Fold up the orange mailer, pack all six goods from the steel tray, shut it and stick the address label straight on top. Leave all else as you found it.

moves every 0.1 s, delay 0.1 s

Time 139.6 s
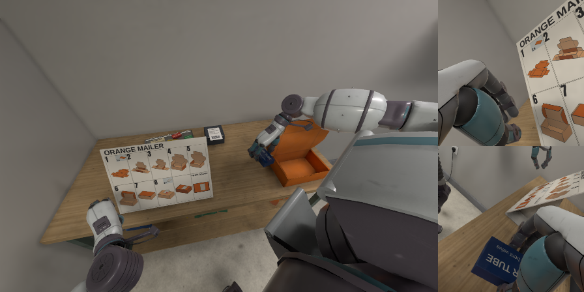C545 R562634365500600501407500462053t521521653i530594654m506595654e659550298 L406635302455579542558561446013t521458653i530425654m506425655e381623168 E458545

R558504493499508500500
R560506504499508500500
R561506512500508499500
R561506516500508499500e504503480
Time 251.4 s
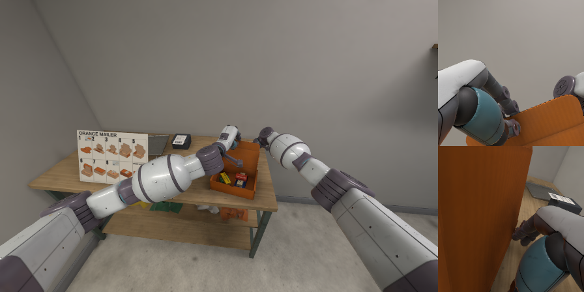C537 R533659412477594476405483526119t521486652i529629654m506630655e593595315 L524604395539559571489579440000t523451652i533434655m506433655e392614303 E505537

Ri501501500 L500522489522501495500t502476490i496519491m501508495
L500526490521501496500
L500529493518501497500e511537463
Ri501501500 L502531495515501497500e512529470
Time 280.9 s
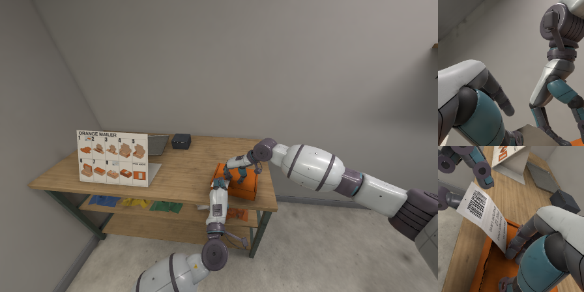C537 R524648377500600500411500545032t521531653i530584654m506584654e632589292 L505632353503536593507593464016t522469653i523419654m508446593e402655240 E505537

R502471500500501500500 Lt499500500
R506479497499503501500
R520485491500508504500
R533485486500513507500
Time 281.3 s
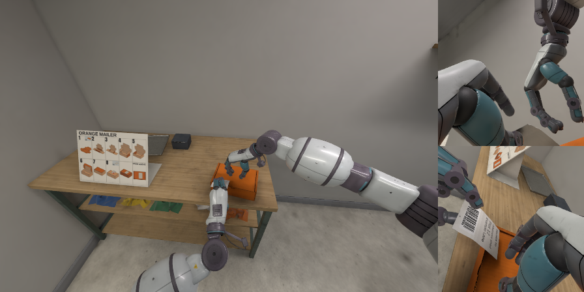C537 R528638375498600500414498550032t521531653i530584654m506584654e637585289 L505632353503536593507593464016t521469653i523419654m508446593e403655239 E505537

R541486482500516509500e539492457
R541486481500517509500e538489454
R540487482500517509500e535489453
R539487482500517509500
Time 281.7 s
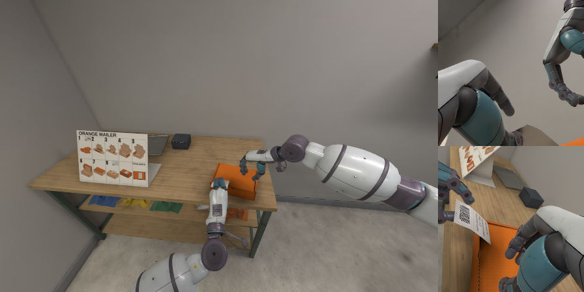C537 R544631367485599503430487570032t521531653i530584654m506584654e653581270 L505632353503536593507593464016t521469653i523419654m508446593e402655240 E505537

R539487482500516508500 Lt501500500
R537487483500515508500
R523493489500509505500
R508498496499503502500
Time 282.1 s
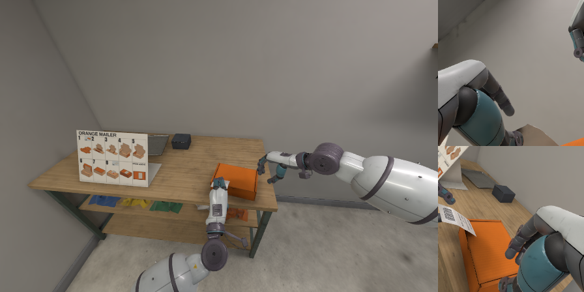C537 R558626361475597508447480583032t521531653i530584654m506584654e662576252 L505632353503536593507593464016t522469653i523419654m508446593e402655240 E505537

hold
hold
hold
hold
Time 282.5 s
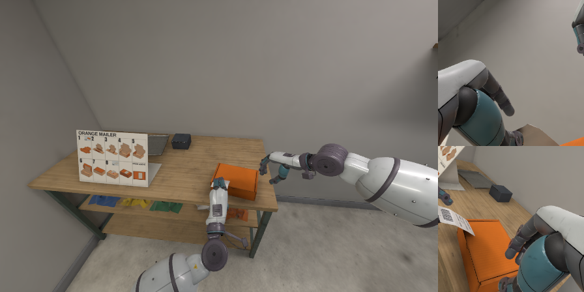C537 R558626360475597507448480583032t521531653i530584654m506584654e663576251 L505632353503536593507593464016t522469653i523419654m508446593e403655239 E505537

hold
R501500499 L500500499
Lt499500500
L500500500
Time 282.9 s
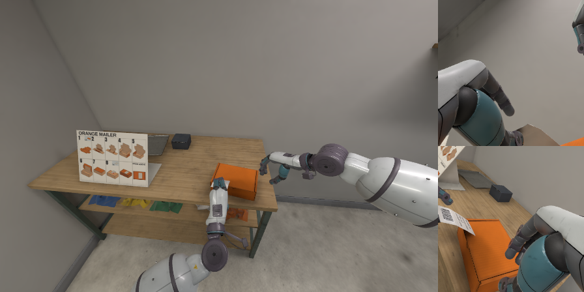C537 R558626360475597507447480583032t521531653i530584654m506584654e663576251 L505632353503536593507593464016t522469653i523419654m508446593e402655239 E505537

hold
hold
hold
hold
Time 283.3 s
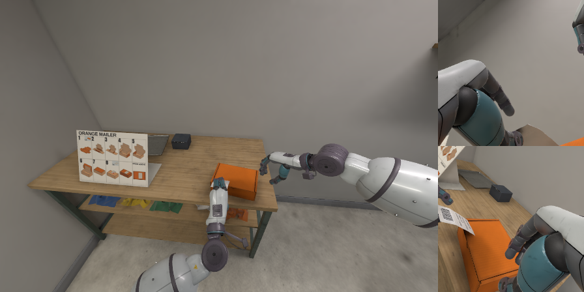C537 R558626360475597507447480583032t521531653i530584654m506584654e663576251 L505632353503536593507593464016t521469653i523419654m508446593e402655239 E505537

L501494501
L502489503
L508490510500501500500t501500500
R499502503500499499500 L514495519500502500500
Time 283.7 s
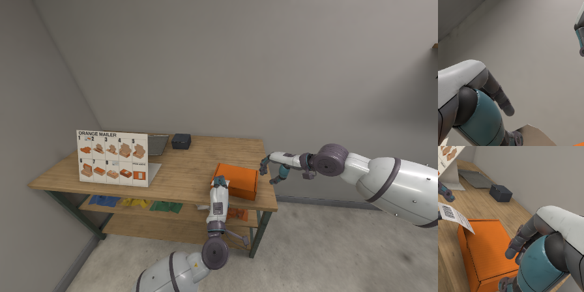C537 R558626360475597507447480583032t521531653i530584654m506584654e663576251 L507629355503536593506593464016t521469653i523419654m508446593e405655242 E505537

R492508517501494497500 L520498528500503500500e517501525
R485515533501489495500 L525500533500504500500e519500529
R480519543500485493500 L526501536500504500500e521500529
R478520546500484492500 L525502535500504499500e521499528
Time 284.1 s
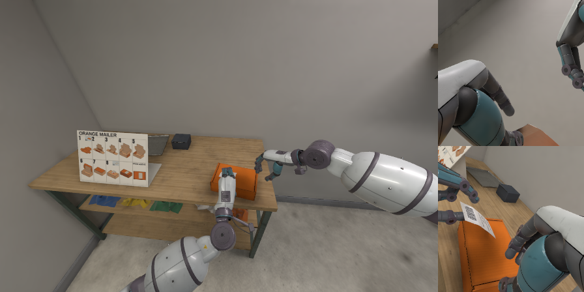C537 R553632372481598504435484574032t521531653i530584654m506584654e655581265 L517628368507536593505593464016t522469653i523419654m508446593e413656253 E505537

R477519545501484492500 L521504529499503499500e518498524
R479517541502484492500 L517505522499503500500
R486512527502489494500 L511509512
R493506514501495497500 L504513505t499500500
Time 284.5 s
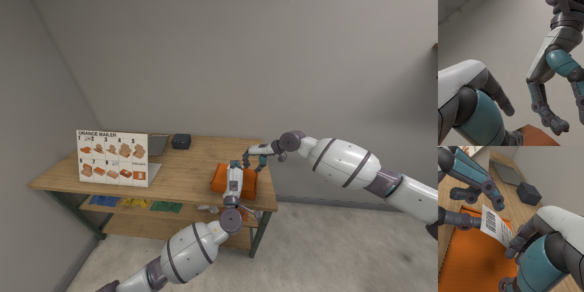C537 R545639388491600502419491558032t521531653i530584654m506584654e641585284 L525631378511536593504593463016t522469653i523419654m508446593e420655260 E505537

L501511500
R500499500 L501509498
L500510497
L499512496
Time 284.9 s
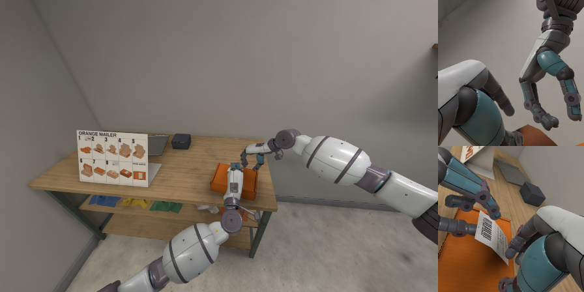C537 R545640390492600502418492557032t521531653i530584654m506584654e639586286 L525636378511536592504593463016t521469653i523419654m508446593e420656260 E505537

L498513495
L498513494
L499514495
L499513496
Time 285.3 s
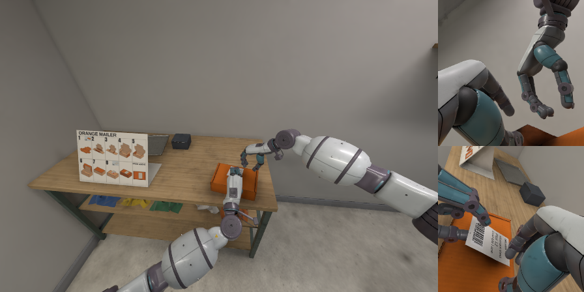C537 R545640390492600502418492557032t521531653i530584654m506584654e639586286 L525641376511536592504593463016t521469653i523419654m508446593e419656257 E505537

L499509498
Lt501501500
hold
hold
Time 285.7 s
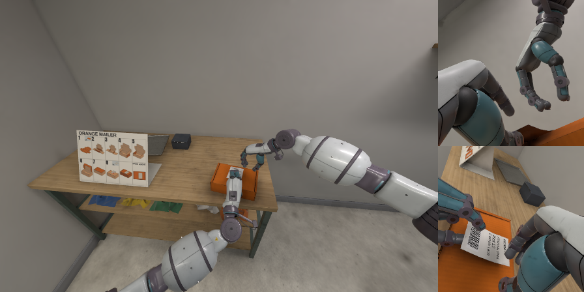C537 R545640390492600502418492557032t521531653i530584654m506584654e639586286 L524643375511536592504593463017t522469653i523419654m508446593e419657256 E505537

hold
hold
R499500501 Lt500499500
hold
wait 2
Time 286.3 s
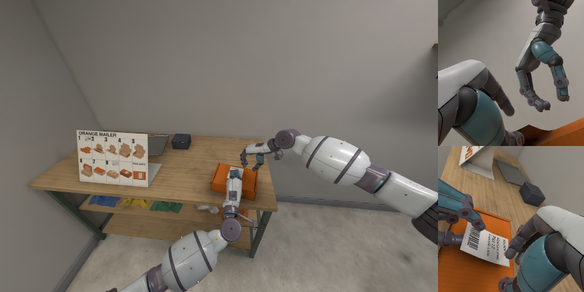C537 R545640390492600502418492557032t521531653i530584654m506584654e639586286 L524643375511537592504593463016t522469653i523419654m508446593e419657256 E505537

Lt499500500
hold
hold
R492503501500498499500
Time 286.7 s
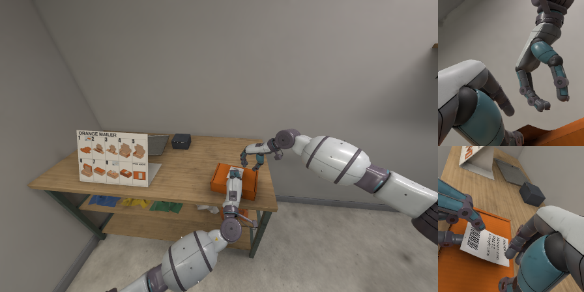C537 R545640390492600502418492557032t521531653i530584654m506584654e639586286 L524643375511537592504593463016t521469653i523419654m508446593e419657256 E505537

R479506503500496499500
R470508504500495499500e482503518 L499500501
R468509504500494498500
R474509503500495498500
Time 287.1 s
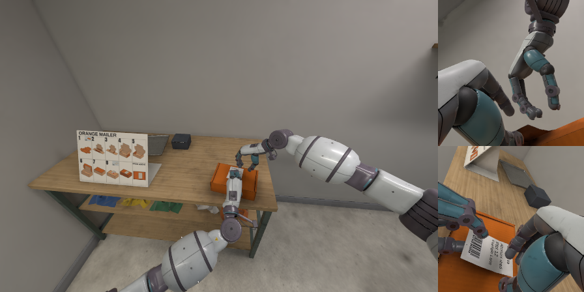C537 R536642391493600502415493552032t521531653i530584654m506584654e632587293 L524643375511537592504593463016t521469653i523419654m508446593e419657256 E505537

R482512502500497499500
R490513501501498500500
R497514500
R499512500
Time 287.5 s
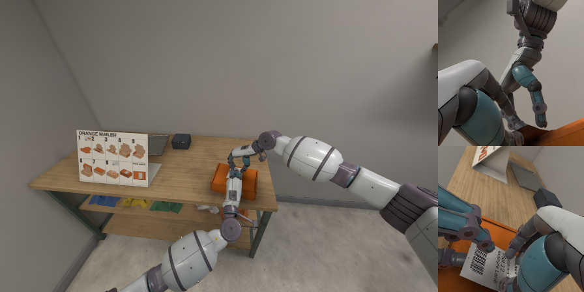C537 R529648392494600502412494547032t521531653i530584654m506584654e628590295 L524643375511537592504593463016t521469653i523419654m508446593e419657256 E505537

R500509500
R500507500 Lt500499500
Rt499501500
Rt499501500 Lt500498500
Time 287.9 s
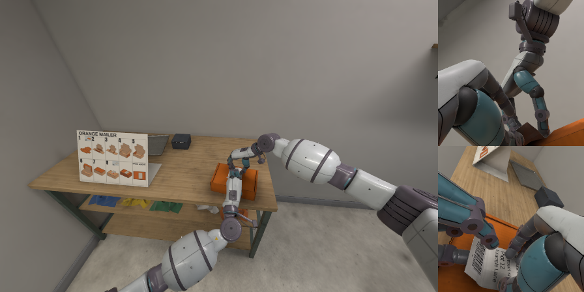C537 R529649393495600502412494548032t522531653i530584654m506584654e627591296 L524643376511536592504593463018t522471654i523419654m508446593e419657256 E505537

hold
Lt500497500
Rt498501501
Lt499497499
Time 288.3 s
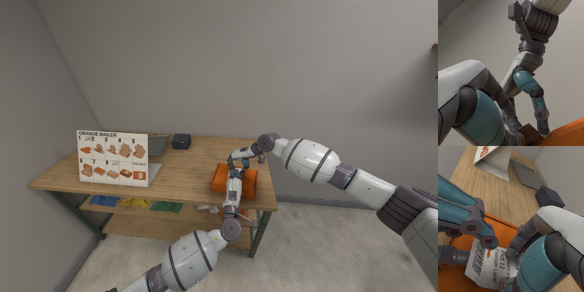C537 R529649393495600501412495548032t522532653i530584654m506584654e627591296 L524644375511536592504593463017t522470654i523419654m508446593e419657256 E505537

Rt498501501 L499499498
Rt498501500 L498499494e494499499
L496498490t498496499
L495498487t498495499
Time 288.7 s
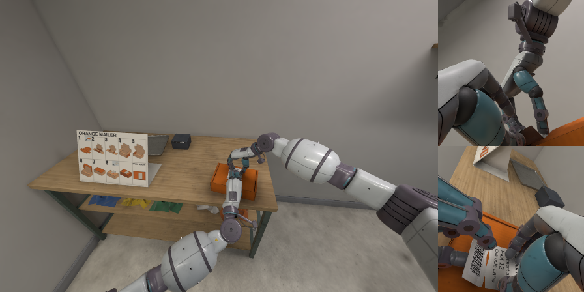C537 R529649393495600501412495548031t523532654i530584654m506584654e627590296 L524644374511536593504593463019t523472654i523419654m508446593e417656256 E505537

Rt495500500 L495497482t497494499
L495497477t497493498
Rt493498500 L496497482
Rt493497500 L498499491t499496499
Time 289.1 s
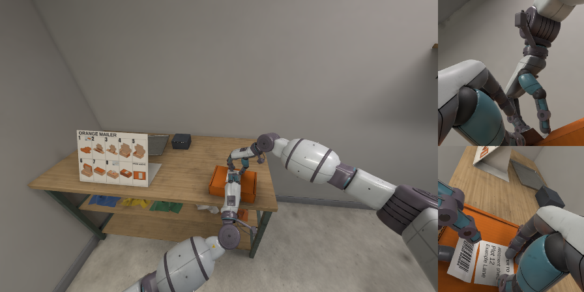C537 R528649393495600501412495548028t524535653i530584654m506584654e627591296 L522643367511536593504593463015t520468653i523419654m508446593e414657251 E505537

Rt493496500 Lt501500500
Rt493495500
Rt493495500 Lt501499500
Rt493494500
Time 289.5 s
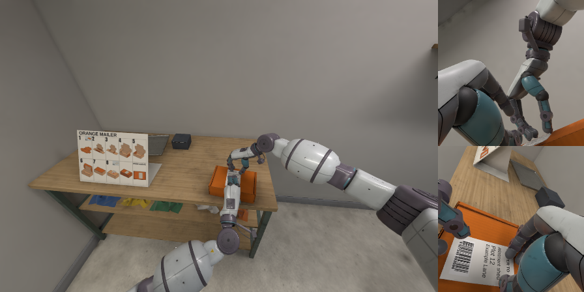C537 R528649393495600501412495548028t523535653i530584654m506584654e627591296 L521643366511536592504593463014t521466653i523419654m508446593e414657250 E505537

Rt493494501 Lt501498500
Rt493494501 L501501502
Rt493493501
L501501502
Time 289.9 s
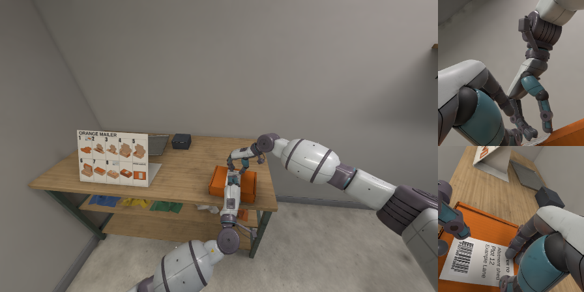C537 R528649393495600501412495548029t522534653i530584654m506584654e627591296 L522643366511536592504593463012t522464653i523419654m508446593e414657251 E505537

hold
Rt493492501
R502504501500499500500t493492501 L499500498
R502495501500496500500t493492501 L493497484
R502487500501494501500t495493501 L485493470t500504500i500496500
R500487497501495501500t501499500 L477487469t500508500i499493500e471493481
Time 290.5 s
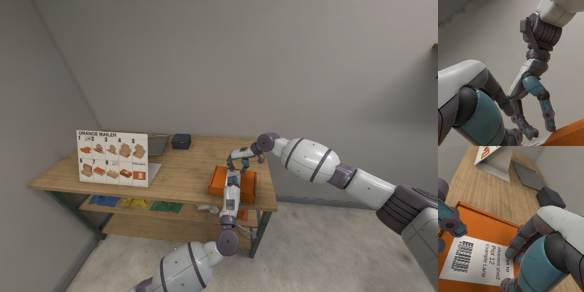C537 R528648392495600501411495545036t516527654i530584654m506584654e627590296 L519642360511537592504593463012t522465653i523419654m508446593e409657244 E505537

R497494490t505504500 L469482476501500500500t500510500i499490500
R491500479500499499500t506505499e508497494 L463479484t500511500i498489500
R489502471500499499500e511497491 L459478490t500511500i499489500
R491500474t502502500 L457476492
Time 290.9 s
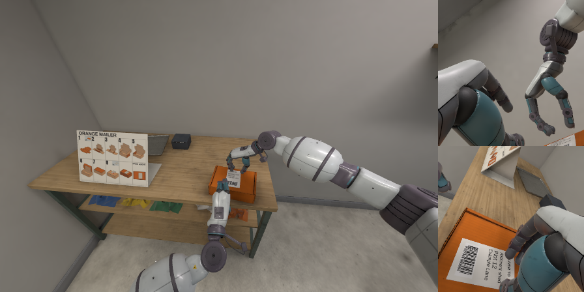C537 R526645386495600502409495541033t520530653i530584654m506584654e630589294 L505634351512536592504593463030t521477653i522407654m508446593e393650240 E505537

R495502482499499500500 L461478492
R496507491 L476487494
R499511498 L491495499
R501513501
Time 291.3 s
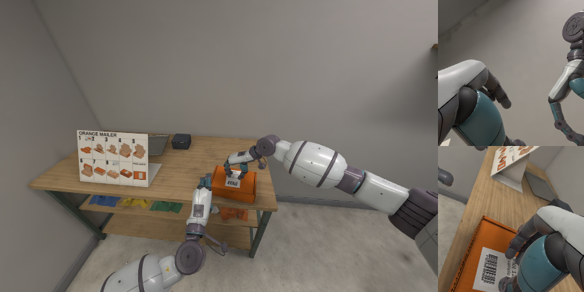C537 R524647380495600501409495540032t521531653i530584654m506584654e632590293 L492626349512536592503593463038t521482653i522402654m508446593e383645237 E505537

R501512501 L500501501
R500507500
R499503499
R499496499
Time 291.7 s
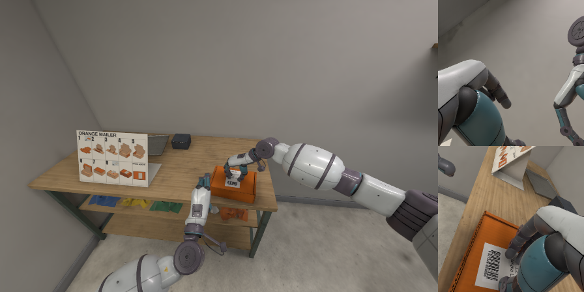C537 R524650380495600501409495540031t521532653i530584654m506584654e631591293 L491626349511536593504593463038t521482653i522402654m508446593e382645237 E505537

R500489500
R500487500
R500493496
R497498484
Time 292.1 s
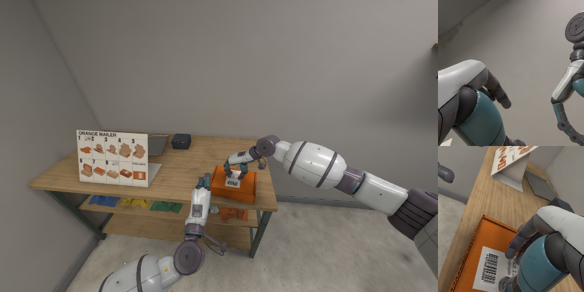C537 R524646379495600501409495540032t521532653i530584654m506584654e632590292 L491626349511536593504593463038t521482653i522402654m508446593e382645237 E505537

R496499475
R497501480e509498492
R498503490
R499508498
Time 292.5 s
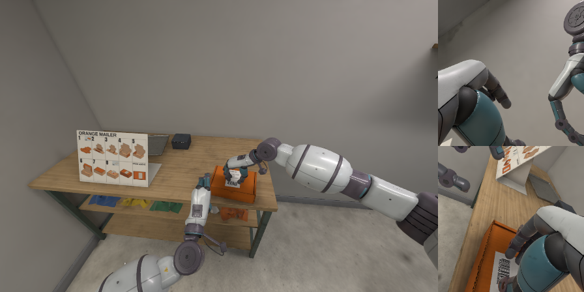C537 R522646372495600502409495540032t521532653i530584654m506584654e635589289 L491626349511536593504593463038t521482653i522402654m508446593e382645237 E505537

R500514500
R500513500
R500508500
hold
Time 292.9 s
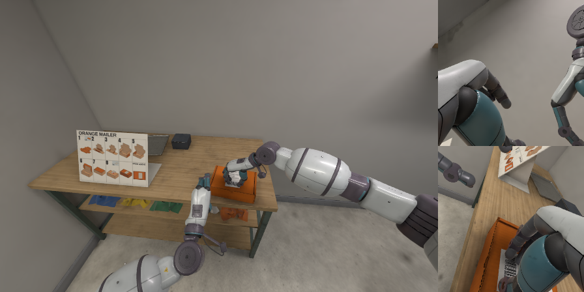C537 R522650371495600501409495540032t522531653i530584654m506584654e634591289 L491626349511536593504593463038t521482653i522402654m508446593e383645236 E505537

R500500499
R500489500
R500476501t500498500i500502500m500502500
R500472500t500495500i500506500m500506500
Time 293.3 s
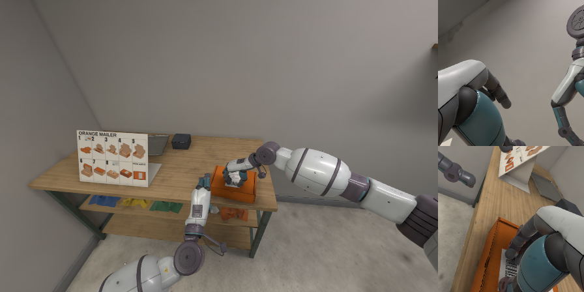C537 R522647371495600501409495540031t521532653i530584654m506584654e635589289 L491626349511536593504593463038t521482653i522402654m508446593e382645236 E505537

R504478497500502501500t500491500i500509500m500509500
R520481492499508503500t500490500i500510500m500510500e522490482
R537482487499514506500t500490500i500509500m500509500e535488465
R545483483499517508500t500494500e539488455
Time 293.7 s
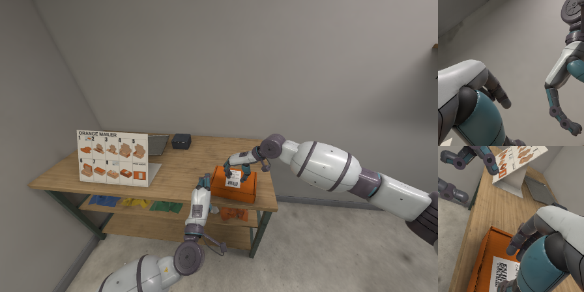C537 R528637369492600501412493548052t521522653i530594654m506595654e644585281 L492626349511536593504593463038t521482653i522402654m508446593e383645236 E505537

R545483482499517508500e537487452
R544483482499517507500
R543483483498517507500
R542485483498517507500
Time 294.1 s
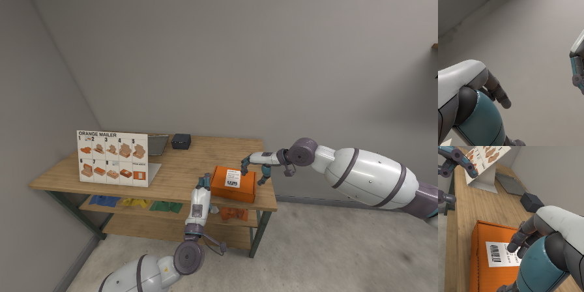C537 R549628361480598504432483571060t521518653i530598654m506599654e658579261 L491626349511536593504593463038t521482653i522402654m508446593e382645237 E505537

R539486484499515507500
R524491490499509504500
hold
hold
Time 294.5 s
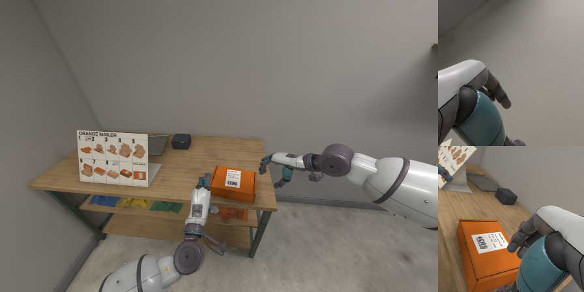C537 R559624357475596507444480580060t521518653i530598654m506599654e664574249 L491626349511536593503593464038t521482653i522402654m508446593e382645237 E505537

hold
hold
L501499499
R501500499 L501499498
